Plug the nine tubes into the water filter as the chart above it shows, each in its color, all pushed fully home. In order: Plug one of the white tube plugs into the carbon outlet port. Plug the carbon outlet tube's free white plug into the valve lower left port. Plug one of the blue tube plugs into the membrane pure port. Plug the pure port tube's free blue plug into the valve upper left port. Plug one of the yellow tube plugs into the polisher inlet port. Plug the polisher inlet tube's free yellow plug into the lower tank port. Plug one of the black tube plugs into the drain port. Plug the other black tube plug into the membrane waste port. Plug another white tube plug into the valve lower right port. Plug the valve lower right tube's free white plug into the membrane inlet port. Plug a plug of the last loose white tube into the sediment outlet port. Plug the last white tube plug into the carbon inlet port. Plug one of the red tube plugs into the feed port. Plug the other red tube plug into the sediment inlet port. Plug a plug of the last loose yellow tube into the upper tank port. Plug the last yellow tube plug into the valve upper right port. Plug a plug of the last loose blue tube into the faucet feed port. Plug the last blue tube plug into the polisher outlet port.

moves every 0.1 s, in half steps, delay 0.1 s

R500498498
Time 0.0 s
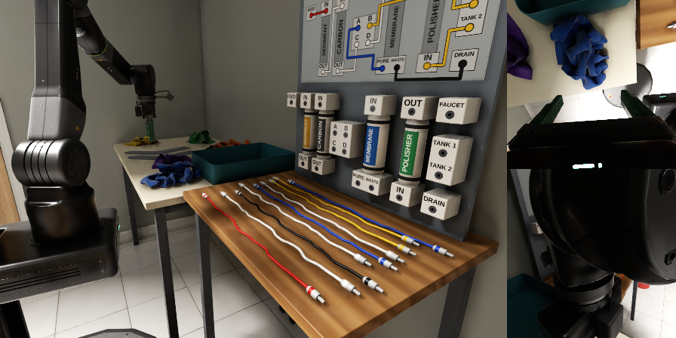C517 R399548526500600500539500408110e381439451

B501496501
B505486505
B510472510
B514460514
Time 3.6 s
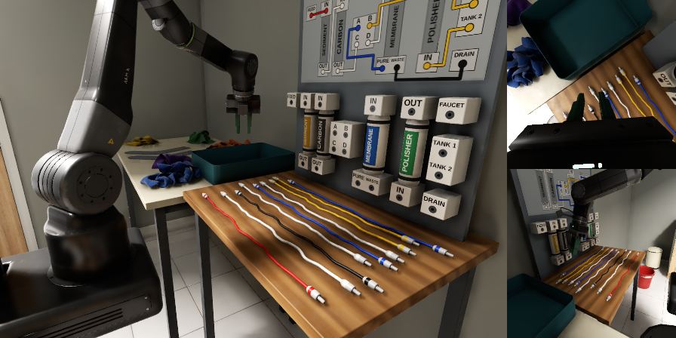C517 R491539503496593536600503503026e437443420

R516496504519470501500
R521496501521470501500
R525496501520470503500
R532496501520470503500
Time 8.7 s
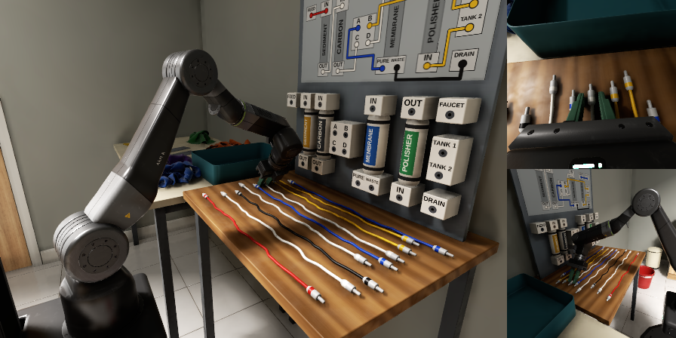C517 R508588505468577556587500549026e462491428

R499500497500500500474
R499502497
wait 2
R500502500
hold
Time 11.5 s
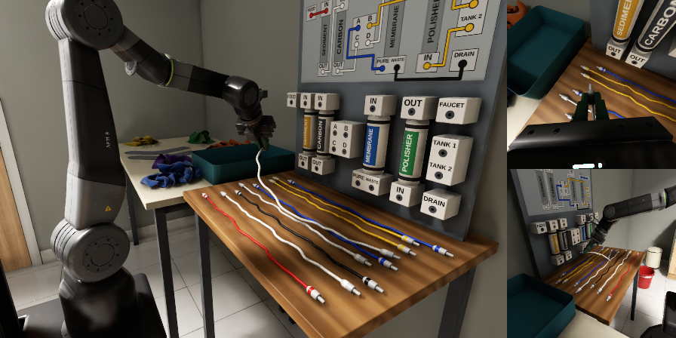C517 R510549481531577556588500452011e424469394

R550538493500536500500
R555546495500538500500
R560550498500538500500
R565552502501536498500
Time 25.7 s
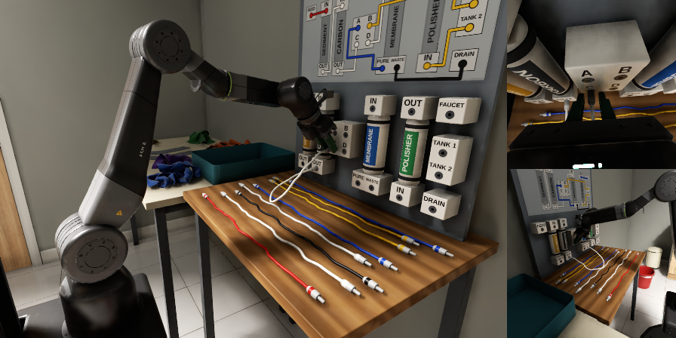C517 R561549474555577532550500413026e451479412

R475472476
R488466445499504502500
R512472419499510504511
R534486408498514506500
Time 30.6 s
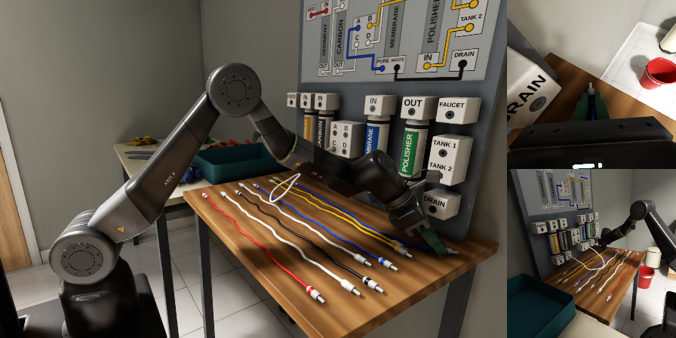C517 R605588391563573474461500408012e489500400

R494480498
R487458495
R473432492
R458420493501498503500
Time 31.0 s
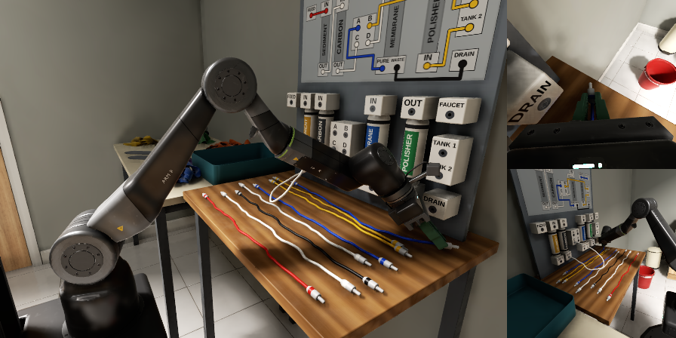C517 R603582391563573474461500408012e487498399

R437426498501494504500
R419440500501492504500
R409454503502490505500
R404462506502488507500
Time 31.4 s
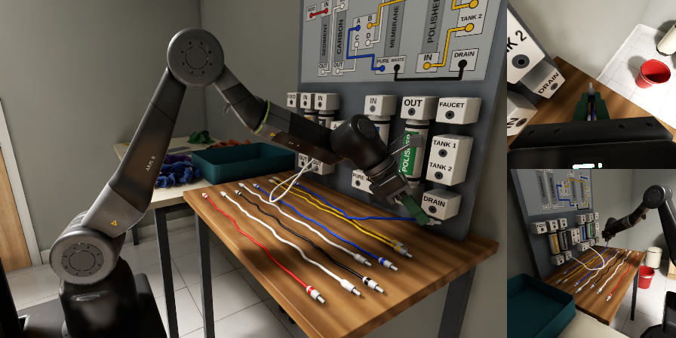C517 R588567390563575477466500406012e472486396

R402466507502488507500
R402468507502490507500
R403466509502490507500
R403464514502488507500
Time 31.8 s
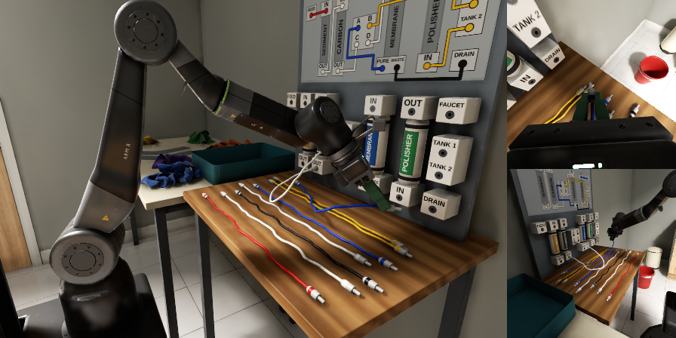C517 R567560391561578484474500403012e452476393

R405462521502486507500
R411462529502484505500
R420460545501484504500
R429456559501482503500
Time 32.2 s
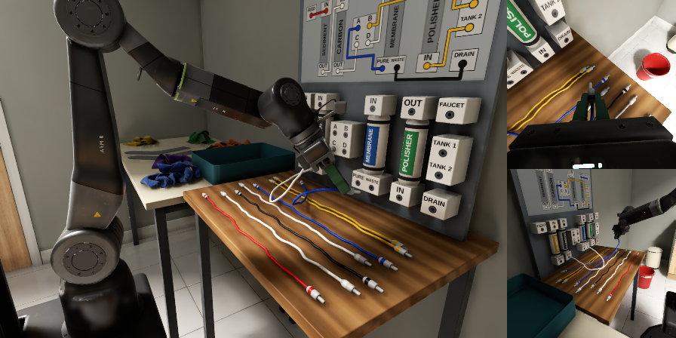C517 R547552396559580491485500401012e431470388

R449456575500480500500
R469460586501478498500
R490470598501476498500
R505482602501474496500
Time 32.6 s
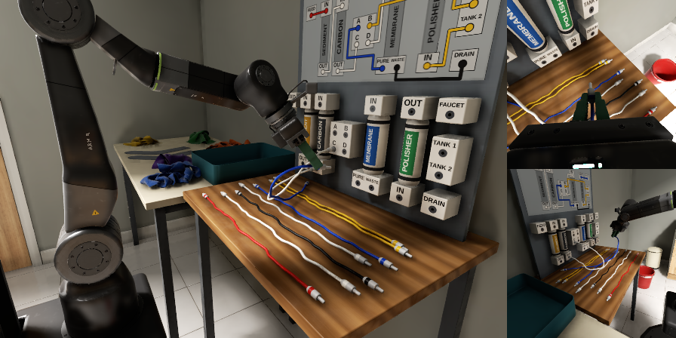C517 R537543413560580500501500400012e419469385

R521508595502470494500
R534532581503466492500
R544558561503466492500
R551574542502468494500
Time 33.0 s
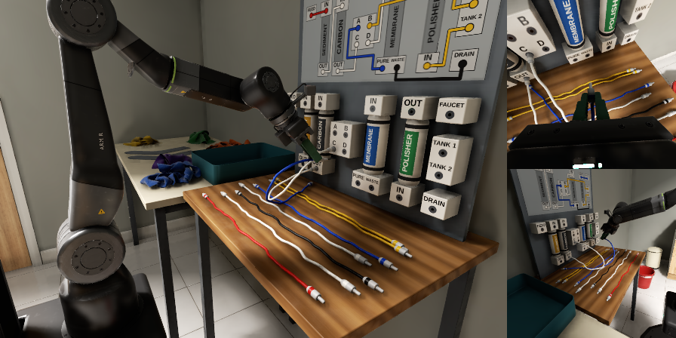C517 R542547433562577515524500403012e425469390

R555578531502470494500
R557574525502472494500
R558564528501478496500
R561550531501484496500
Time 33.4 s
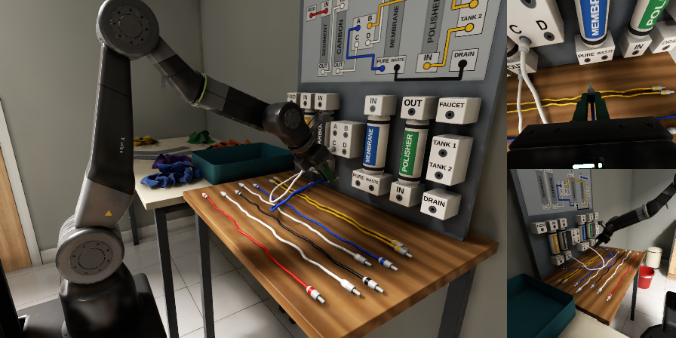C517 R554564440559575530545500411012e441473398

R559530532501490498500
R552512527
R540500523
R528498517
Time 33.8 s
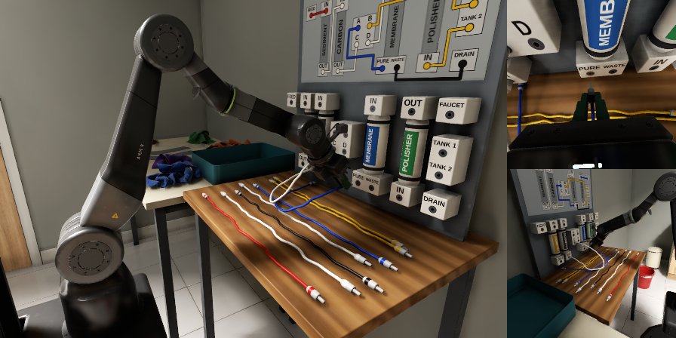C517 R567570447558574534550500413012e455479404

R514498507
hold
hold
hold
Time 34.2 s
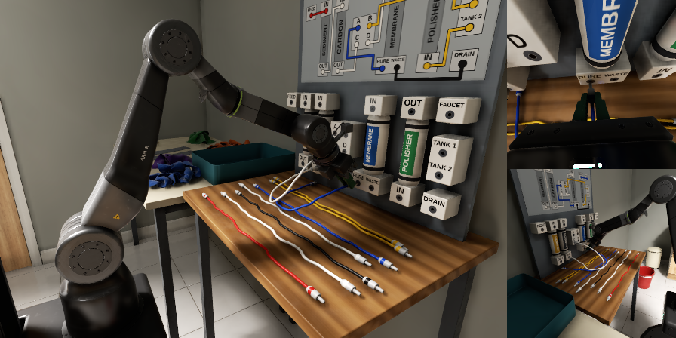C517 R570570449558574534550500413012e458481406

hold
hold
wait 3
R506498502
R512498507
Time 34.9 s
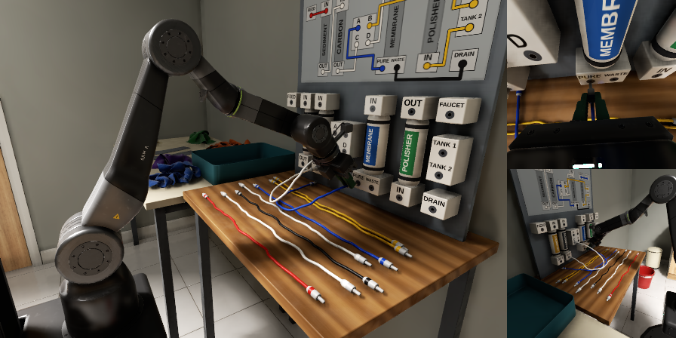C517 R570569449558574534550500413012e458481406

R514500509
R514500509
R514500509
hold
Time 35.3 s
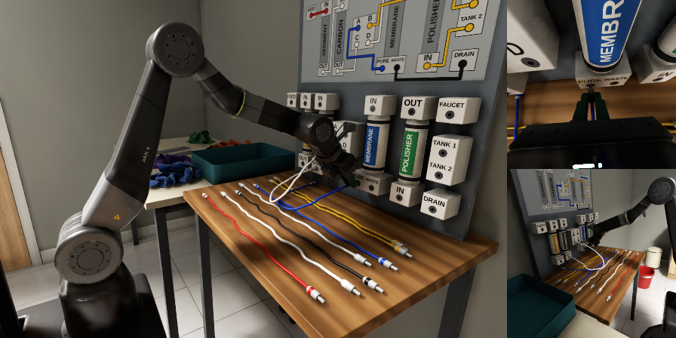C517 R572569450558574533550500413012e460482407

hold
R517500511501500496500
R526502516
R533502521502500494500
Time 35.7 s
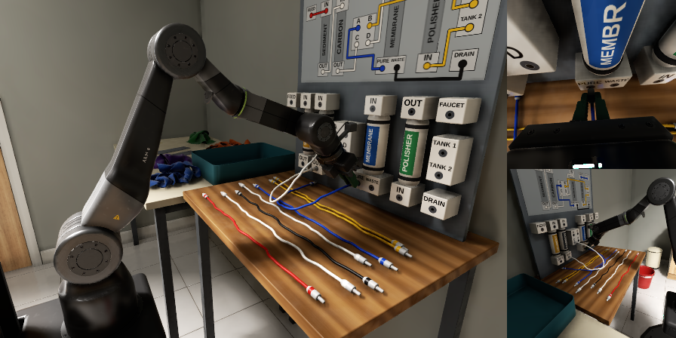C517 R573569450558575533550500413012e461482407

R539502523
R539502523
hold
R523500513
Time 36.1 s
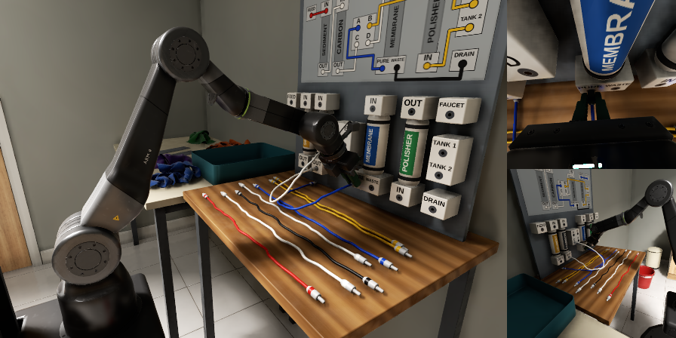C517 R575569451556576532550500413013e463484409

R509500505505500493500
R502498501
R496498499
R496498499501500496500
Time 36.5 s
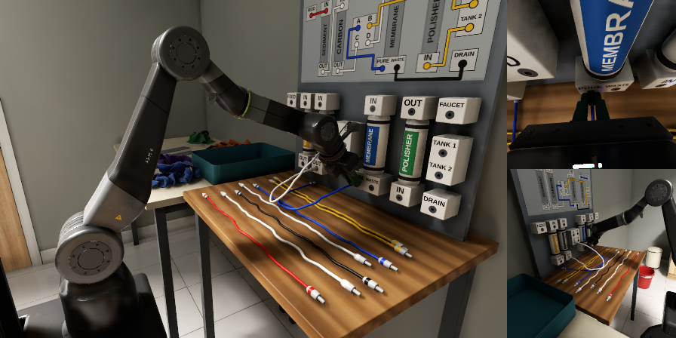C517 R575570451558575533550500413012e462483408

R496498499
hold
hold
R496498499500500500514
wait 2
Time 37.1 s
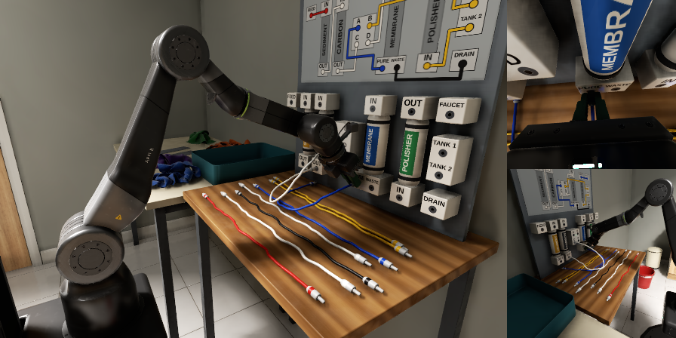C517 R575570451558574534550500413012e462483408

hold
hold
R498498499
R491492495
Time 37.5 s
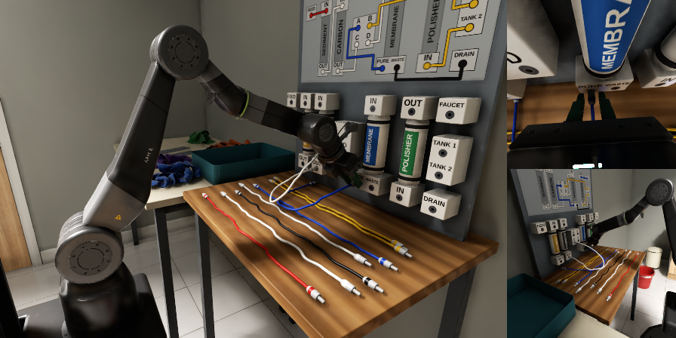C517 R574570451558574534550500413026e461483408

R479480488
R461462486500502500500
R442444490500508500500
R431434496499512502508
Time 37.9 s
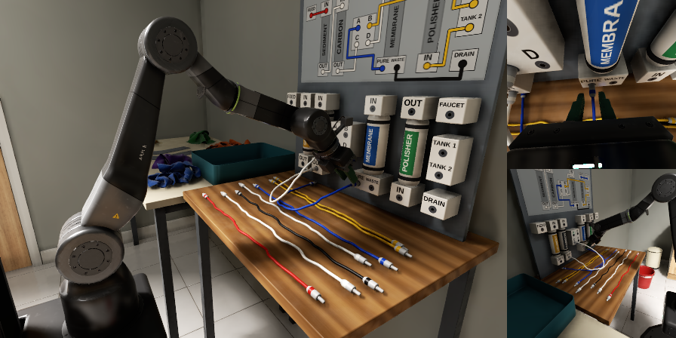C517 R568564449559574533548500413026e456480405

R430430504499514502500
R429432513499516502500
R427436518499518504500
R429450532499516504500
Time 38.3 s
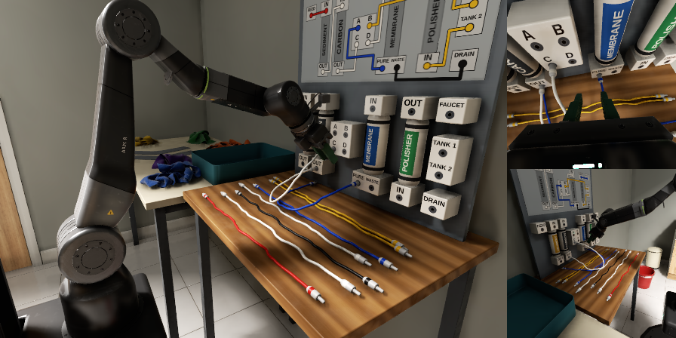C517 R553549450561575525538500408034e440473400

R429472549499514502500
R436500564499510502500
R449524575499506502500
R461544577
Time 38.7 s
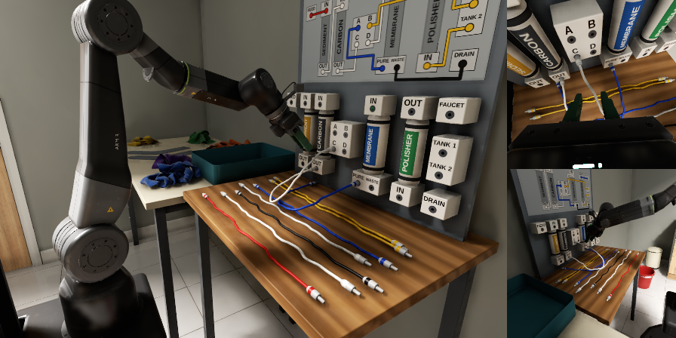C517 R538545462562576519529500404034e431471399

R470554576
R479560575501498503500
R485562576502496501500
R496562575501498498500
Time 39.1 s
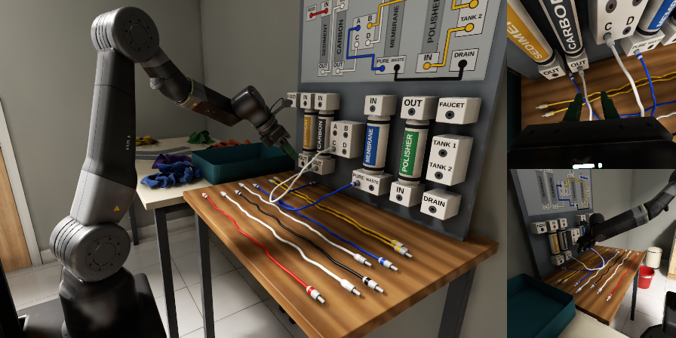C517 R532557479561577518529500404034e435474409

R507564573501500496500
R527558565503502491500
R551546553505506487500
R562534535505506487500
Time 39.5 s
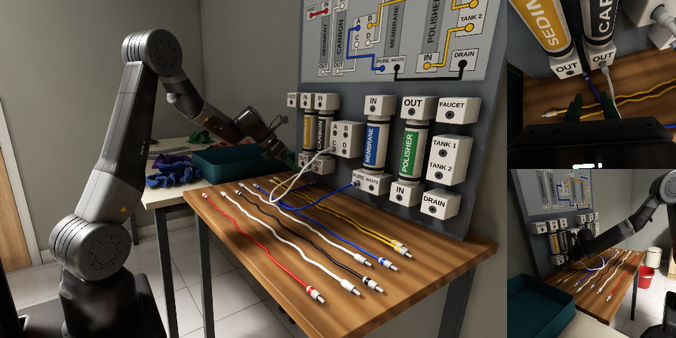C517 R536571495565573518528499404034e443481424

R555518518504506489500
R537504505503504492500
R515498499
hold
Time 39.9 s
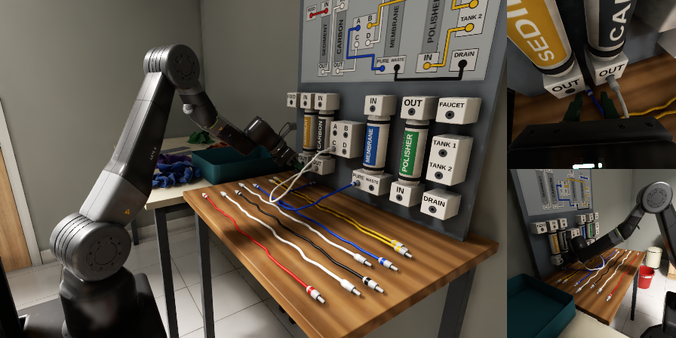C517 R546575499571569517524500403034e451488432

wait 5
R501498498
hold
R499498497
hold
R497500497
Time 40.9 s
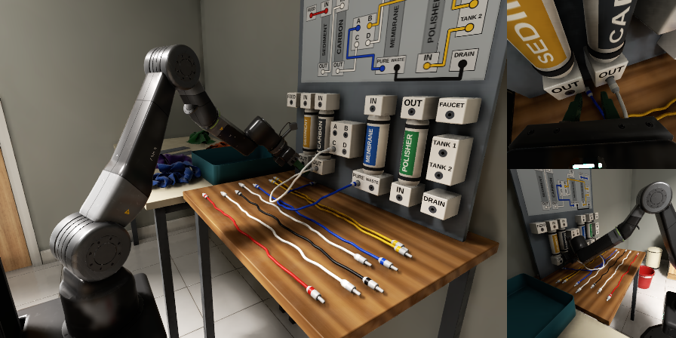C517 R546575499571568517524500403034e451488432

R484512498
R472524501
R489534507499502502500
R517538511
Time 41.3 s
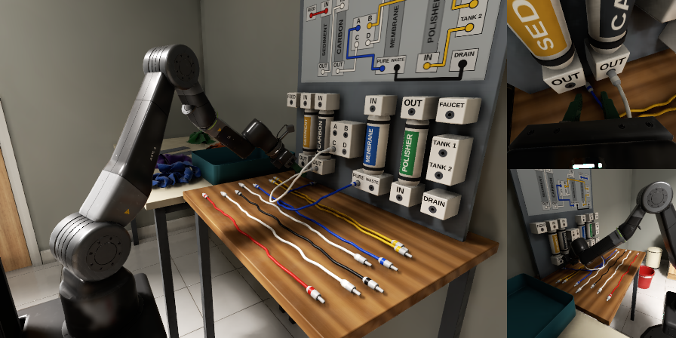C517 R543577499571568517524500403034e451488432

R540532512
R549520511
R542520509502500501500
R530520505
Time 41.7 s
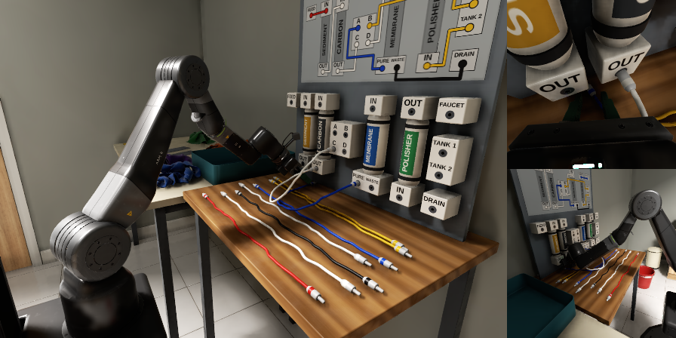C517 R550585502570569516523500403034e457494438

R515514501
R503506499
R501504498
hold
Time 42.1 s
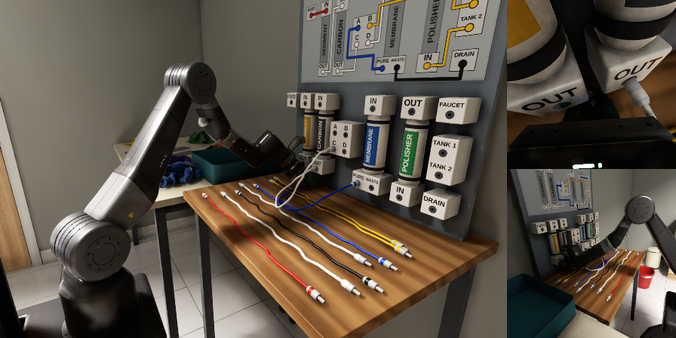C517 R554588503570569516523500403034e460497440

hold
R501502498502498501466
hold
hold
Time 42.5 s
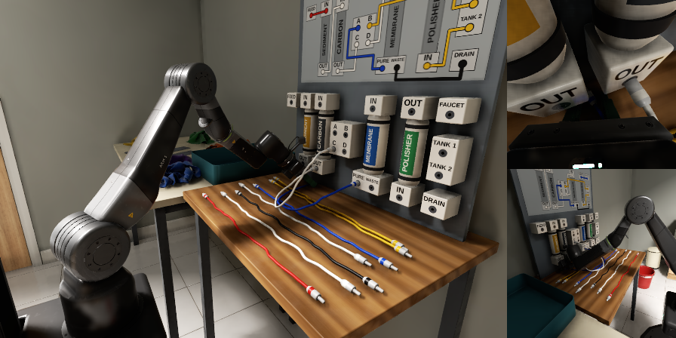C517 R554588503570569516523500403034e460497440

hold
hold
hold
hold
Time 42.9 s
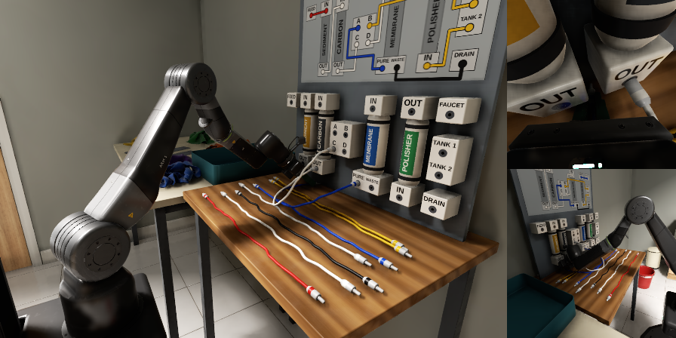C517 R554588503571569516523500403012e460497440

hold
R481490493
R462478488
R440458483501500503500
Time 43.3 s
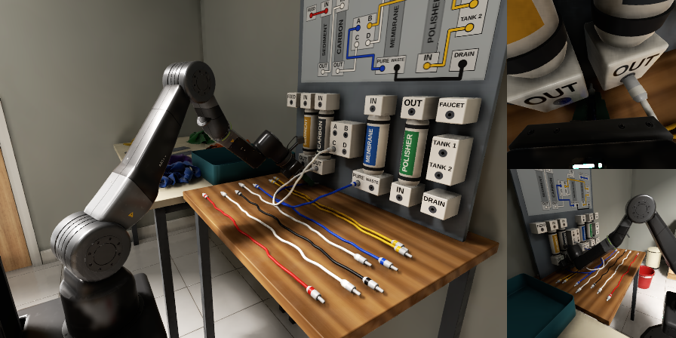C517 R552587503570569517523500403012e459496439

R427442480499500504500
R427428478497496508500
R439418476496494511500
R454410475494492517500
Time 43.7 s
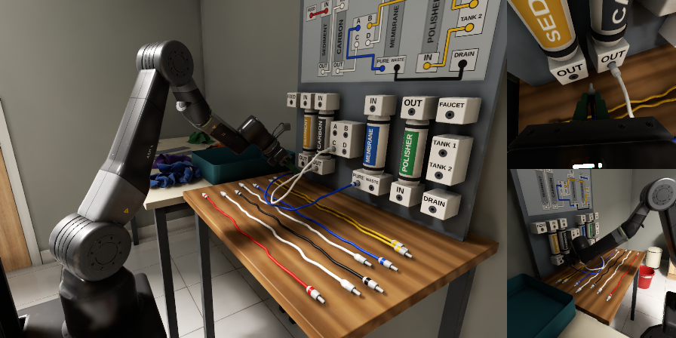C517 R537573498567572518525500403012e448486431

R467406475493490519500
R472404471495490515500
R478404462497492509500
R487408448502492501500
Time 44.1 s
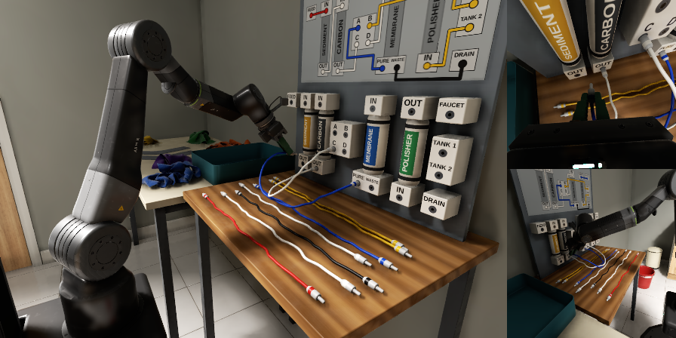C517 R530553492557580519532499405012e438478419

R497414437505494491500
R508424426507496481500
R517436419509496476500
R535456417509490476500
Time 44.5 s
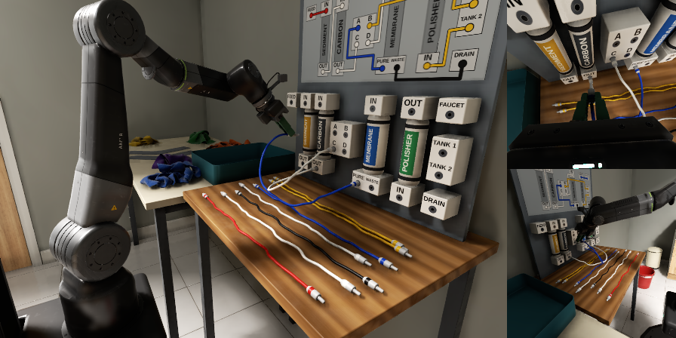C517 R530535478563573525537500407012e430472404

R550480427507484481500
R567506456503482491500
R577522488501484498500
R574522514
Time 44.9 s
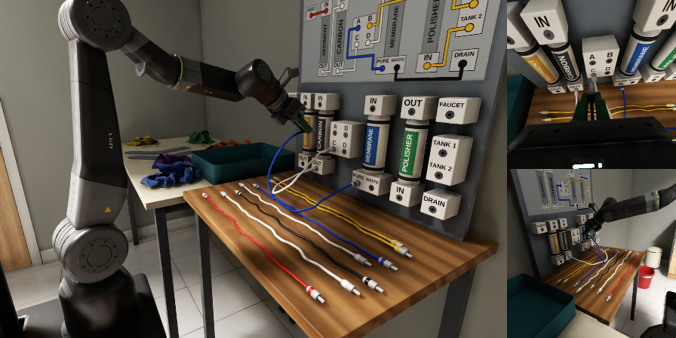C517 R543533466567565536548500412012e428470396

R561512526
R544502525
R530498517
R514498507501498498500
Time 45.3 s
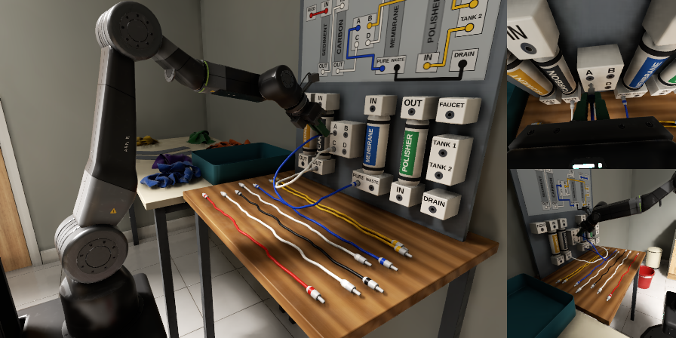C517 R555535471566565537549500413012e439473404

hold
R497498497500500500500
hold
R500498500
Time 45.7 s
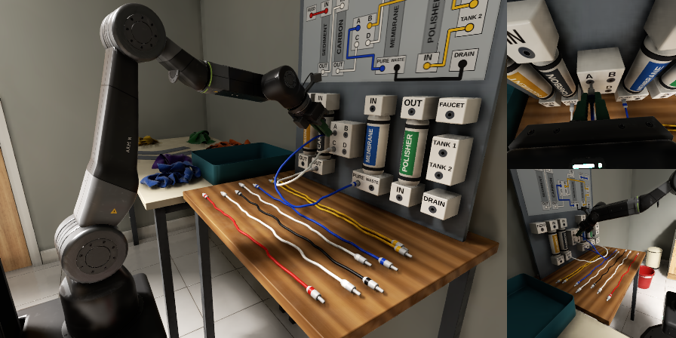C517 R557535471566565538550500413012e441474405

R505498504
R510498508
R514498509
R516498508
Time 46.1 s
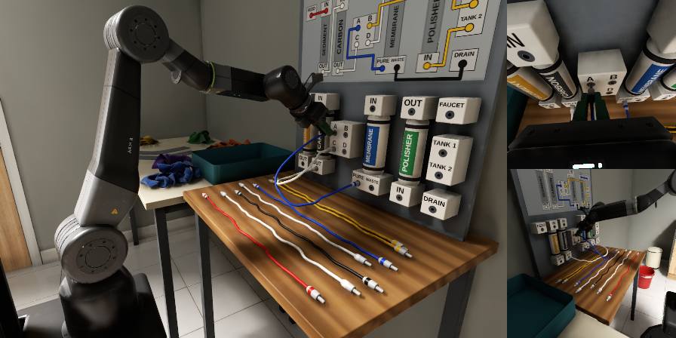C517 R558535473566565538550500413012e442475406

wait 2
R506498502
hold
R508498503
R514500507501500496500
R525502513502500494500
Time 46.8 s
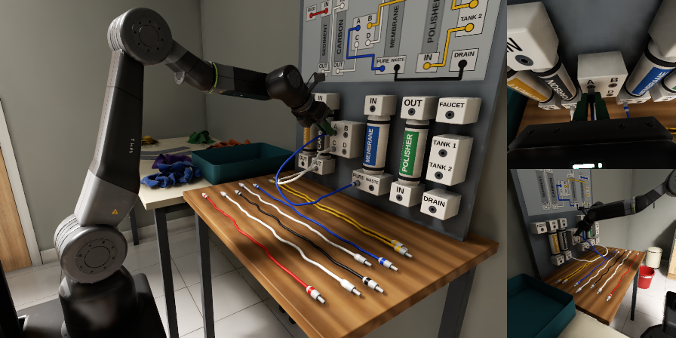C517 R559535473565566538550500413012e443475407

R532502516
R534504519504500495500
R537504520505500491500
R537504520
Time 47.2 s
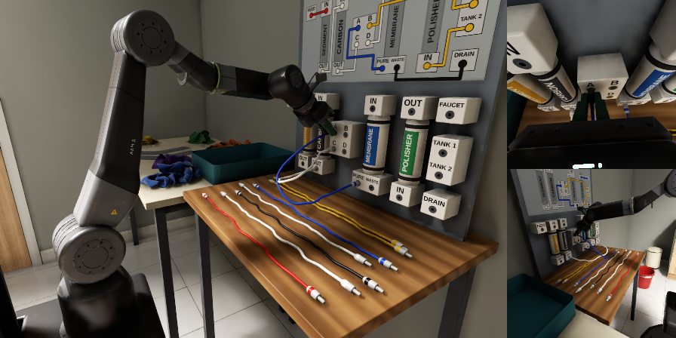C517 R561535474565566537550500413012e445476408

R525502513504500495500
R509500505501500496500
R502500501501500498500
R496498499
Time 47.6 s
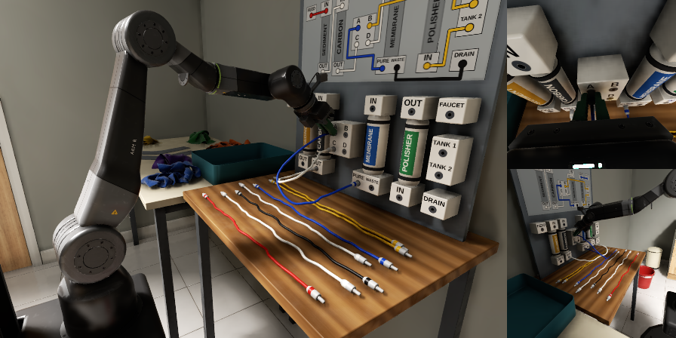C517 R561535474566565537550500413012e445476408

R495498496
hold
hold
R496498499 B500500500
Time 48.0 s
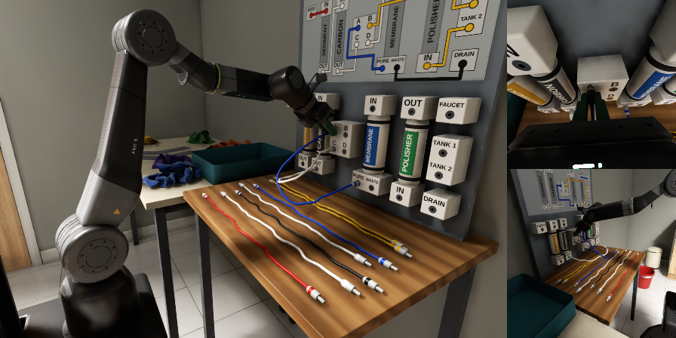C517 R561535474566565538550500413012e444476408

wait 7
R498498499500500500514
hold
hold
hold
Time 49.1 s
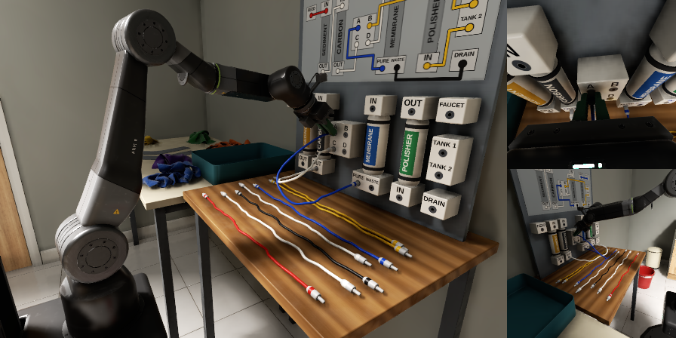C517 R561535474566565538550500413012e444476408

hold
hold
R495496496
R481484489
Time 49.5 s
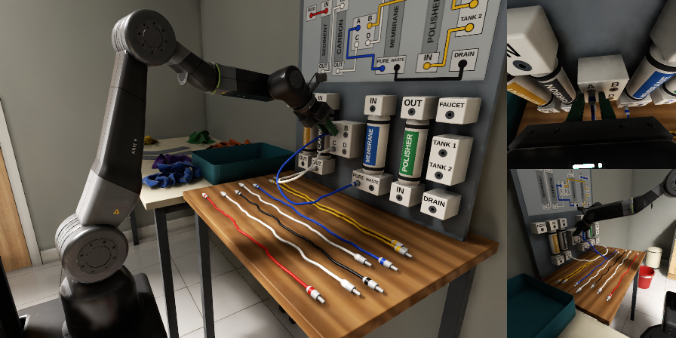C517 R561535474566565538550500413026e444476408

R469474480499506502500
R469470474499518504500
R477474470500528506500
R486480474499534508500
